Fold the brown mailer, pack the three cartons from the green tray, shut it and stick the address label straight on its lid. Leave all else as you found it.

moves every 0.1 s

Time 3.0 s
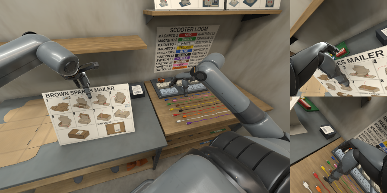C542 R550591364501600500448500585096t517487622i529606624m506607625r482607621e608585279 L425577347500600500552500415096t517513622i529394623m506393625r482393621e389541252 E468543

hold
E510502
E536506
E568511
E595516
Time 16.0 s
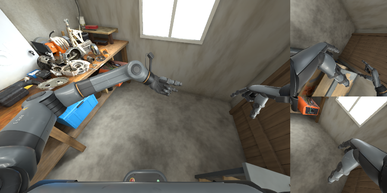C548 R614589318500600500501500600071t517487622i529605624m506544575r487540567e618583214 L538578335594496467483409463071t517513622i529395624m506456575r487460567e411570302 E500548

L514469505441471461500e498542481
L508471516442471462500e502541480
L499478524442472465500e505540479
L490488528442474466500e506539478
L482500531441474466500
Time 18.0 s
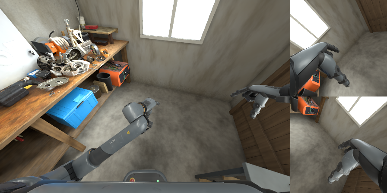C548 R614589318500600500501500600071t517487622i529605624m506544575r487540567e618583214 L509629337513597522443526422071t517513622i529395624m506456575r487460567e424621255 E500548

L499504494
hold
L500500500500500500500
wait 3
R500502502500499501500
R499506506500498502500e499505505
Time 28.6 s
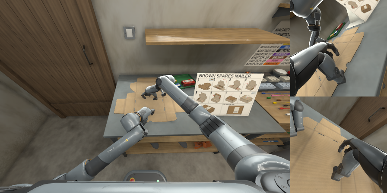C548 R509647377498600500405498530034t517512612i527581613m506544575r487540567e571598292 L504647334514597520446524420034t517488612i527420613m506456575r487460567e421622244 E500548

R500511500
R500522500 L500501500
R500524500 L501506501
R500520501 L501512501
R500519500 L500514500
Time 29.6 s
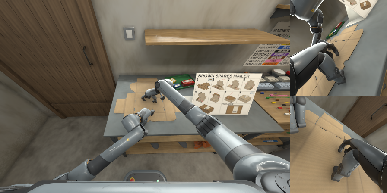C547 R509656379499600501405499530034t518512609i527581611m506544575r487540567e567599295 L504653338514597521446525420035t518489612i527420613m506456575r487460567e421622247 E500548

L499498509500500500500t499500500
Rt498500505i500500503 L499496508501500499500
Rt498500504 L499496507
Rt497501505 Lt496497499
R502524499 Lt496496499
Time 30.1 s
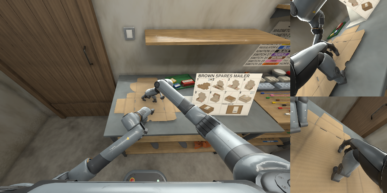C547 R509656379499600501405499530035t518510610i527579613m506544575r487540567e567598295 L504651339514597521446526420037t520491612i527420613m506456575r487460567e421622247 E500548

Ri500502502 L500501507t495496499
Rt497502504i500503502
L499500509501501500500t495496498
Rt497503504i500504502 L499499511502501499500t495495498
L498495511505500497500t494494497
L498492510507500495500
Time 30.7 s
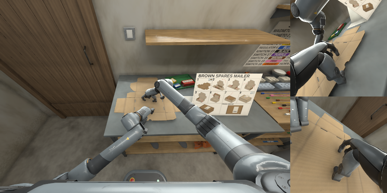C547 R509655380499600501405499530033t515513611i527581613m506544575r487540567e567598295 L504650340516596525447529420036t517490612i527420613m506456575r487460567e421622246 E500548

L499488507509501494500
Rt501499504 L499485507511501493500t497495498
Rt502498504 L500483510t499498499
Rt503497503 L500484512502500498500t503502501
L500484517
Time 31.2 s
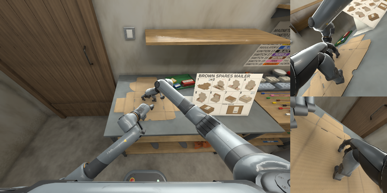C548 R509655380498600502405498530032t514515610i527583613m506544575r487540567e568598294 L504641342524590536450544425032t515486610i527420613m506456575r487460567e421622243 E500548

Rt504496503i500500501 L499484518t502502501
Ri500499501 L499486505497500502500
R503523495t505495504 L498491490495500504500
R503515495t506495504i500499502 L492501482494500504500
R504505495 L485511482493500504500
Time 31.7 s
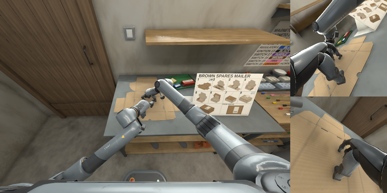C548 R509655379498600501404498530032t515515611i527583613m506544575r487540567e568598294 L502635340521593532448538423034t517488611i527420613m506456575r487460567e418621246 E500548

R504496495t506494503i500498501 L481518485493500504500
R507489496500499500500 L481521489494500504500
R518489495501498501500t501497500i500499499 L481524494495500504500
R529495493501496501500t497501499 L481525499495500503500
R535502493500496500500t497502498i500500499 L485522505497500502500
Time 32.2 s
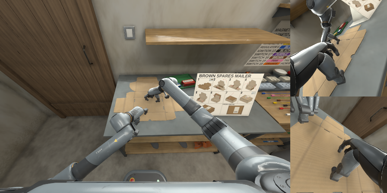C548 R517652375498600501404498526036t520509613i527580614m506544575r487540567e575599290 L491646334514597521446526420034t517488611i527420613m506456575r487460567e411618240 E500548

R531505495500496500500 L490516511
R519512497t499501499 L494509514
R507517499 L497501515499500500500
R500520499 L499491514498500501500e497495521
R499523499 L500484513497500502500e496494523
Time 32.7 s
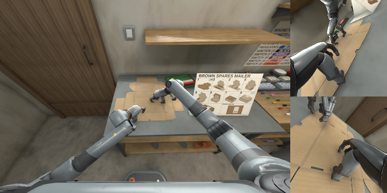C548 R525656375498600502403498523034t518512610i527581613m506544575r487540567e578600289 L488649342513597519446523419034t517488611i527420613m506456575r487460567e409617247 E500548

R499524499t498500502 L500482516
R498524499i500500501 L499483522
L499487528
Rt498500503i500500502 L499491531
L499496532499500500500
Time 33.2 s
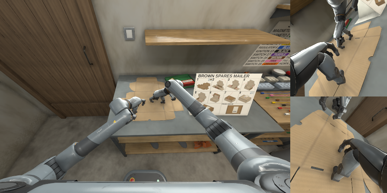C547 R525656376499600502403498523034t518511609i527581612m506544575r487540567e577599290 L488640353512598518446522419034t517488611i527420613m506456575r487460567e410614260 E500548

Rt498500504 L499502532
Rt497501504i500500503 L499508529
Ri500501503 L500512525
Rt497501505 L500514521
R500524499 L500514519
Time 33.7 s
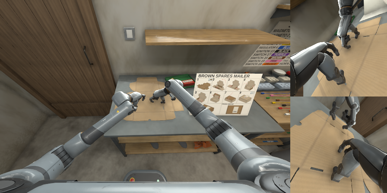C547 R525656376499600502403499523035t518510610i527579612m506544575r487540567e577599291 L488643365512598517446521419034t517488611i527420613m506456575r487460567e413612269 E500548

Rt497502505i500503503 L500510514
Rt496503504 L500504505
R500525499499499501500 L500495492
Rt496504503i500505502 L499489481
L496491474
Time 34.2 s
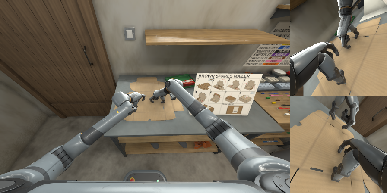C547 R525656376499600501403499523035t518510611i527579613m506544575r487540567e577599291 L488641362512598518446521419034t517488611i527420613m506456575r487460567e412613267 E500548

Rt496505503 L491497472
R500525499i501505502 L485504474
Rt496505503 L480509479
Ri501505502 L479510488
Rt495505503i500506502 L480509496
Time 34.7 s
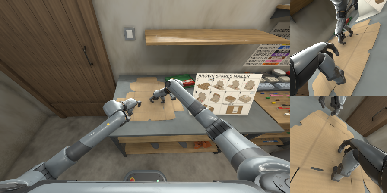C547 R525656376499600501403499523034t518511610i527580613m506544575r487540567e577599291 L480642348512598518446522419034t517488611i527420613m506456575r487460567e404612253 E500548

L482508500
Rt495506503 L484508500
L490506502
L496504504
hold
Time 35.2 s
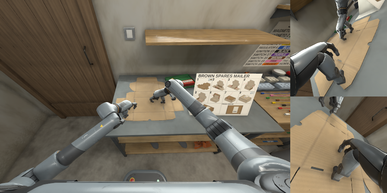C547 R525656376499600501403499524034t518512610i527581613m506544575r487540567e577599291 L473643346512598518445521419034t517488611i527420613m506456575r487460567e399610249 E500548

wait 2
Rt495505502
hold
Rt494506502 L500505507
L500506508
Rt496504503i501506503 L499505507
